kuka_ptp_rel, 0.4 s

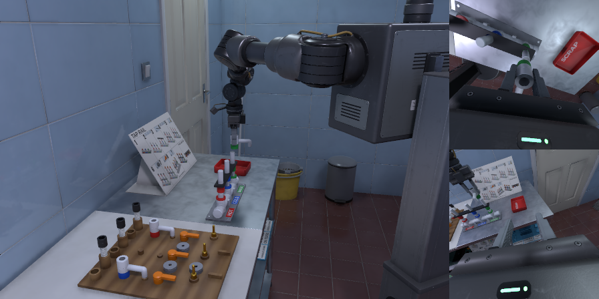R joints 80 54 -123 105 20 -7 -104, 604 -215 294, 66 67 -35, 71 -70 0, 48. L joints 94 14 -127 60 -59 21 24, 649 235 229, 0 0 -100, 90 -44 0, 31. Torso joints 934. Camera -646 788 682, 88 -35 -33, -37 -93 -1

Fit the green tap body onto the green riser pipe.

R: PTP_REL {A1 0.16, A2 0.11, A3 0.00, A4 0.12, A5 -0.11, A6 0.01, A7 0.07}
L: PTP_REL {A1 -1.51, A2 -0.39, A3 1.03, A4 -3.37, A5 -1.09, A6 0.25, A7 -9.47}
L: GRIP(0.0)
SET_torso({t1 -1.2})
